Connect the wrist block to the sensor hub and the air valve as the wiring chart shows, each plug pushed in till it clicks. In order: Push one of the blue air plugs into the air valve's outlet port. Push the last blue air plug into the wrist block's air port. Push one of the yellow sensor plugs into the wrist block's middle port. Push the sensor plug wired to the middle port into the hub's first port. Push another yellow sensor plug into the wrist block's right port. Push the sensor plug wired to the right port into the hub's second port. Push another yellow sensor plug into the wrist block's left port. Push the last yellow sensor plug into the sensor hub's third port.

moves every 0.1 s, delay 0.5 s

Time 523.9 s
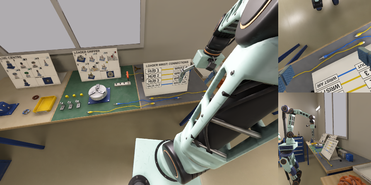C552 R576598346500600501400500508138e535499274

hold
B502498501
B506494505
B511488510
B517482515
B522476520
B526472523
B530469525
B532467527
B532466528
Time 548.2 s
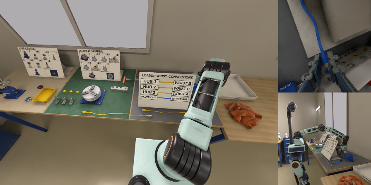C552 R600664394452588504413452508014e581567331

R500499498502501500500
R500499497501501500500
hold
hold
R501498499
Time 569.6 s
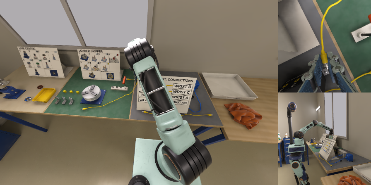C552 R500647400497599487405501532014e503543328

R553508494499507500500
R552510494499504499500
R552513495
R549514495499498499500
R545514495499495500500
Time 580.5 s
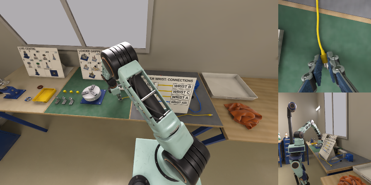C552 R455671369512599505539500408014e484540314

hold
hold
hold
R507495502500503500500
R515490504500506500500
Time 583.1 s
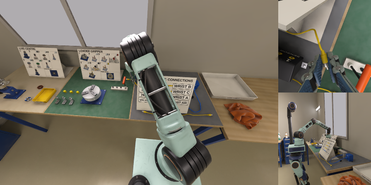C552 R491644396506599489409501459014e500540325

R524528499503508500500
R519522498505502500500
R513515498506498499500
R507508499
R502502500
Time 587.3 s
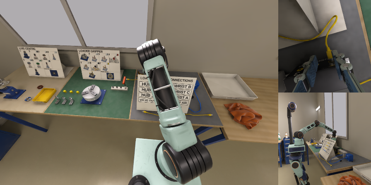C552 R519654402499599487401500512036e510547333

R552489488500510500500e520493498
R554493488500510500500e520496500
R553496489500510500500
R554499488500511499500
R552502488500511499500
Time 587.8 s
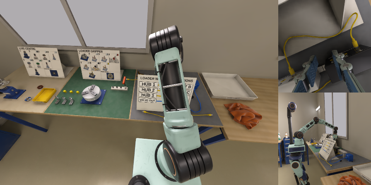C552 R545639395496599487404500528036e523534328

R553503487500511499500
R553504486500512500500
R552505483500514500500
R551506480500515499500e524507501
R547506477501517499500e521505499
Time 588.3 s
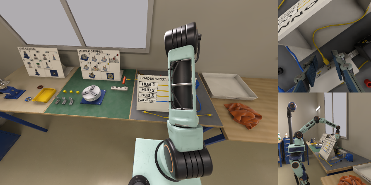C552 R574637389494599488412500547036e536533328

R542507473501518499500
R536508469500518500500
R534509466500519500500
R532512464500518500500
R533513462500518499500
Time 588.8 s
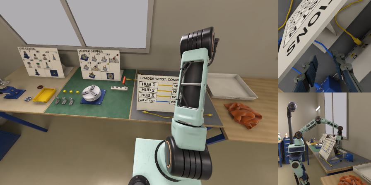C552 R602640378491599491428500569036e550537329

R534514460500518499500
R534514459500518500500
R533515460500518500500e523508496
R533516460500518500500
R530516463500516499500
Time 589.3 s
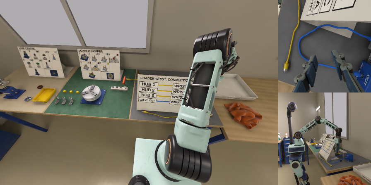C552 R621646360488599494456500590036e561536326

R528515466500515499500
R521512474500511500500
R514509483500507500500
R506504492499504499500
hold
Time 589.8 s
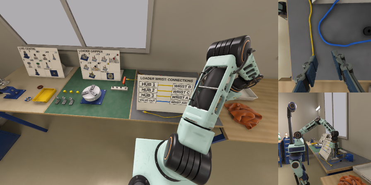C552 R640655337487599499489500599036e575541322

hold
R501500500
R500502500
R496510503
R493519506500499500500
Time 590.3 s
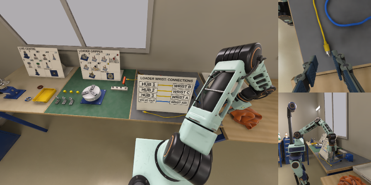C552 R646659329487599500502500600036e581543320

R493526506
R494528504
R496522501
R498514500
hold
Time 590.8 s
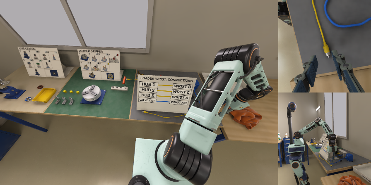C552 R645663330487599500502500600036e581545321

R500502500
R500500500
R500500500500500500464
hold
hold
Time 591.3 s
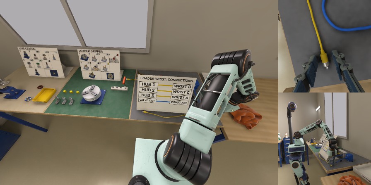C552 R643673331487599500501501600036e582550323

hold
hold
hold
R500495500
R501488500
R501480500e494491499
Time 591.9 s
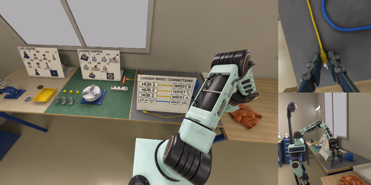C552 R643673331487599500501500600014e582550323

R501474500e493488498
R501479500e495490497
R501490499e498496498
hold
hold
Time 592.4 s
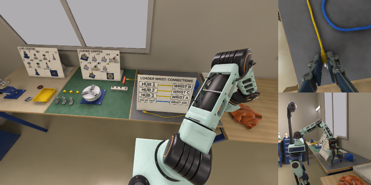C552 R643669331487599500501500600014e581548323

hold
R499490505501498500500
R496480511500496500500
R491475524500491500500
R486477536500486500500
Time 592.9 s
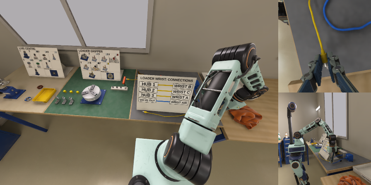C552 R644662331487599500501500600014e579545322

R482481544499484500500
R479486548499483501500
R479490549500481501500e486508513
R478492549500481500500
R475493548501481500500
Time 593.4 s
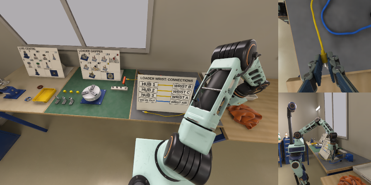C552 R642655337488599500494500600014e576541322

R472494546501481500500
R468498541500482500500
R463504538500482500500
R459511533500482501500
R457516527500482501500
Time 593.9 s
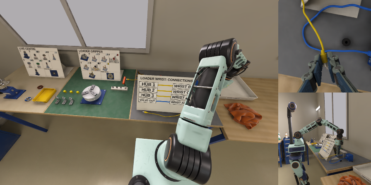C552 R629647366488599494457501590014e566545329

R457520519501482501500
R457522512500481500500e473502507
R461521506500479500500e474502506
R466520503500477500500
R476516503500476501500
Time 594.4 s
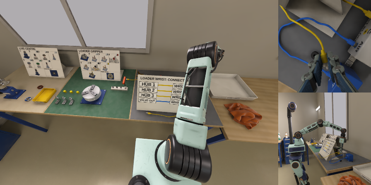C552 R609649386491599490428501570014e557550335

R484512503500475501500
R492508503501480500500
R497503503501486500500
R500500501501493500500
R500501500
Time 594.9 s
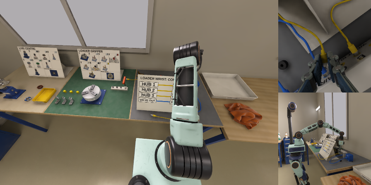C552 R588660391496599487406500535014e545550338

hold
hold
hold
hold
hold
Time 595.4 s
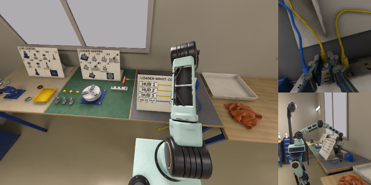C552 R585663392499599488400500508014e544550337

hold
hold
R500500500499500500500
hold
hold
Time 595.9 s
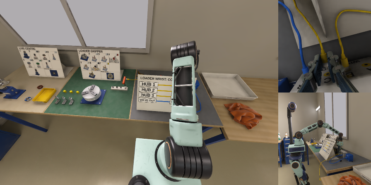C552 R585663393499599488400500508014e544550338

hold
hold
hold
hold
hold
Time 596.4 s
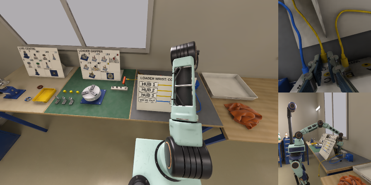C552 R585663393499599487400500508014e544550338

hold
hold
hold
hold
hold
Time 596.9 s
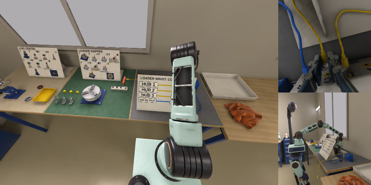C552 R585663393499599487400500509014e544550338

hold
hold
hold
hold
hold
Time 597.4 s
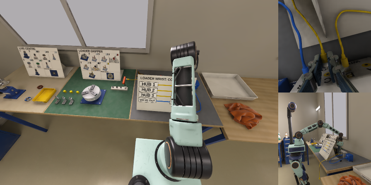C552 R585663393499599487400500509014e544550338

hold
hold
hold
hold
hold
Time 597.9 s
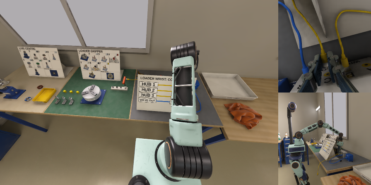C552 R585663393499599487400500509014e544550338

hold
hold
hold
hold
hold
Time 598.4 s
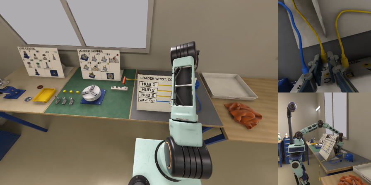C552 R585663393499599487400500509014e544550338

hold
hold
hold
hold
hold
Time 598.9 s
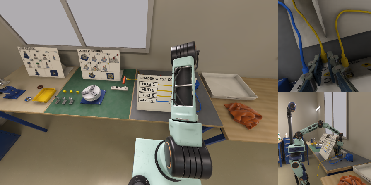C552 R585663393499599487400500509014e544550338

hold
hold
hold
R502500504
R503500507
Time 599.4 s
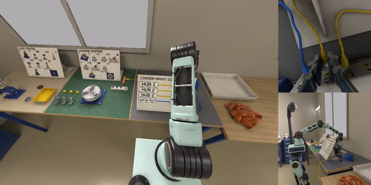C552 R585663393499599487400500509014e544550338

R503500507
R502500507
R501500508501500500500
R501500510
R501500512
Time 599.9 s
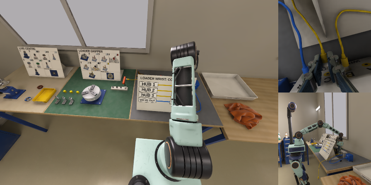C552 R585663394499599487400500509014e545552338

R501500514502500499500
R501500513503500499500
R501500509
R501500504
R500500499500500500500
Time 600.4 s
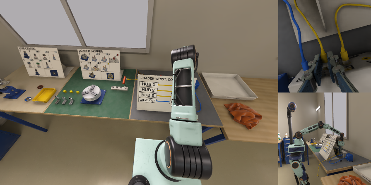C552 R586663397498599486400500509014e547556340

R500500498
hold
hold
hold
hold
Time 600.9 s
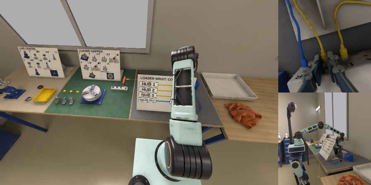C552 R586663398499599488400500508014e546554340

hold
hold
hold
hold
hold
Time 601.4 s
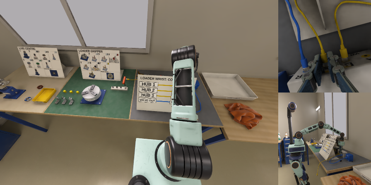C552 R586663398499599488400500508014e546554339

hold
hold
hold
hold
hold
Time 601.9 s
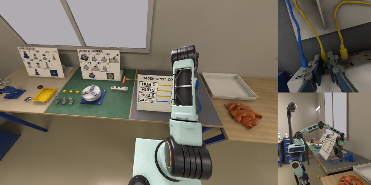C552 R586663398499599488400500508014e546554339

hold
hold
hold
hold
hold
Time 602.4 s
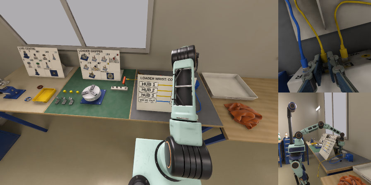C552 R586663398499599488400500508014e546554339

hold
hold
hold
hold
hold
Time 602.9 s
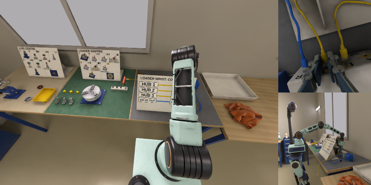C552 R586663398499599488400500508014e546554339

hold
hold
hold
hold
hold
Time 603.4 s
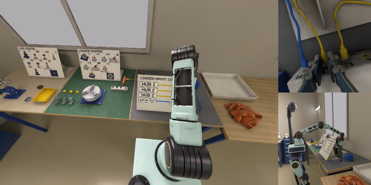C552 R586663398499599488400500508014e546554339

hold
hold
hold
hold
hold
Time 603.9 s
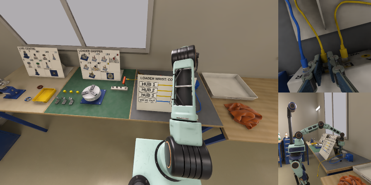C552 R586663398499599488400500508014e546554339

hold
hold
hold
hold
hold
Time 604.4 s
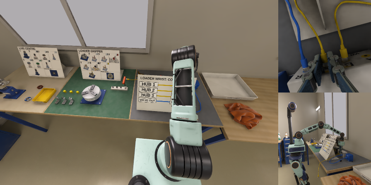C552 R586663398499599488400500508014e546554339

hold
hold
hold
hold
hold
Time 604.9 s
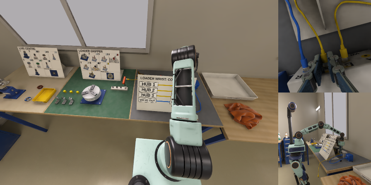C552 R586663398499599488400500508014e546554339

hold
hold
hold
hold
hold
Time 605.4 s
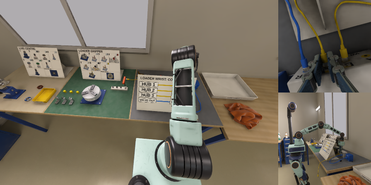C552 R586663398499599488400500508014e546554339

R500500499
R500500500500500500522
hold
hold
hold
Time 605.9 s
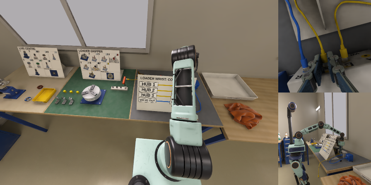C552 R586663398499599488400500508014e546554339

hold
hold
R500498500499501500500
R501489500499503500500
R503480499498506500500
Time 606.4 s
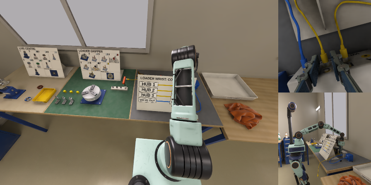C552 R586663398499599488400500508036e546554339

R507474495496512500500
R511474491495518501500
R516476487495524502500
R519478482495529502500e516499497
R522482478497531502500e514493494
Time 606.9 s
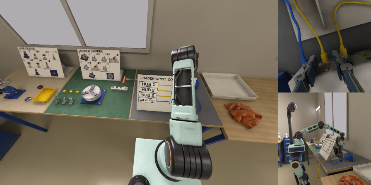C552 R586660398498599486401500511036e546553339

R524486475499531501500
R527489470500531500500
R526491468501530498500
R524494466502530497500
R522496465502530497500
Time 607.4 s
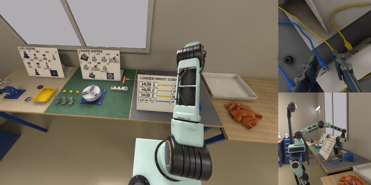C552 R594647391489597481414500552036e553551337

R520499462501531497500
R515501461500531497500
R508503460500530498500e493484490
R502505460500530499500
R497508459500531500500
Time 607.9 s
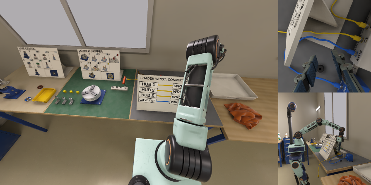C552 R608642374482598492458500591036e557538329

R492509458500530501500
R489509457500530502500
R488509459500530502500
R489511460499531501500e495490491
R490512461499531500500e496492493
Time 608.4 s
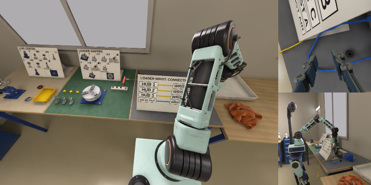C552 R613644352484599503517499599036e554528322

R492516462500530500500e500495495
R494519463500530500500
R495521466500529501500
R496520470500526501500
R497517478500519500500
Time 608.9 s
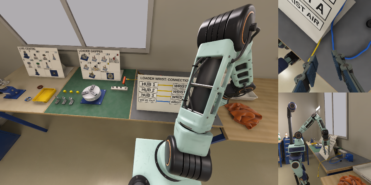C552 R607650328486598513569500572036e552521315

R497512485500514500500
R499506493500507500500
R500502498
hold
hold
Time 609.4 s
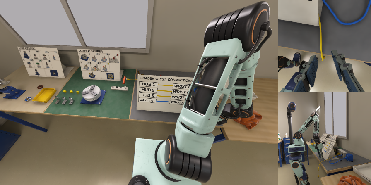C552 R604660310494598519596500526036e558522314

R499507497502502500496
R498516493504504500490
R498523490505506500500
R498525490506507500497e529522507
R497524494505506500500
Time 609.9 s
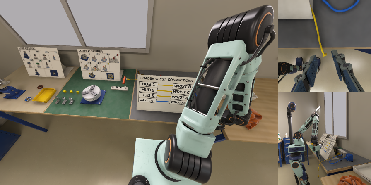C552 R604662307496598520598500517036e559522314

R498522499503504500500
R499521503
R500521505
R500517505
R500511504500500500476
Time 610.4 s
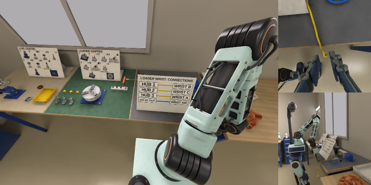C552 R602673303498596527600500508024e572531316

R500505502
hold
hold
hold
hold
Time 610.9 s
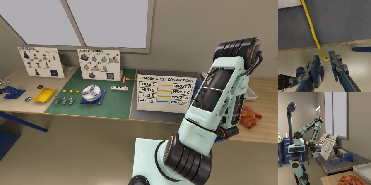C552 R601683304498596529600500505024e577541321

R500498500
R500490498499497500500
R500481497499495500500
R502480499499495500500
R503483501499494500500
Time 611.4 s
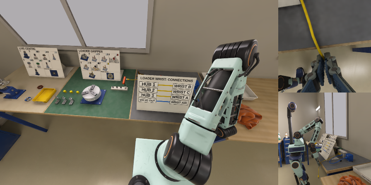C552 R602684305498596529600500505004e577541321

R503486502498491500500
R503487502497487500500
R505483504497482499500
R507479506497477499500e483489499
R509477509496476499500e482491501
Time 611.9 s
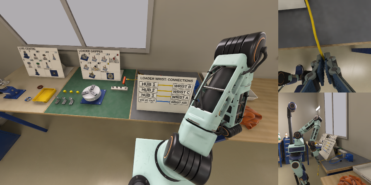C552 R602677304497596528599500512004e573533317

R510477512496477499500e483492501
R509481512498480498500
R508486511499482498500
R509486513500480497500
R510485515500477496500
